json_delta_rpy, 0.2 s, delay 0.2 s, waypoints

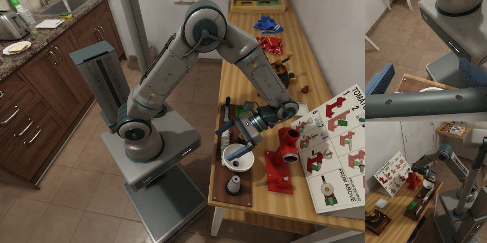R 295 214 1000, -30 -77 -56, -89 43 -12, 110. Base. Camera 524 -91 1571, -55 34 -76, 60 80 -8

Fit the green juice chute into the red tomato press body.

{"arm": {"position": {"x": -81.0, "y": 224.4, "z": -20.0}, "rotation": {"roll": 22.8, "pitch": -2.4, "yaw": 46.0}}, "base": {"forward": -0.2, "left": 0.0, "turn_left": 0.0}}
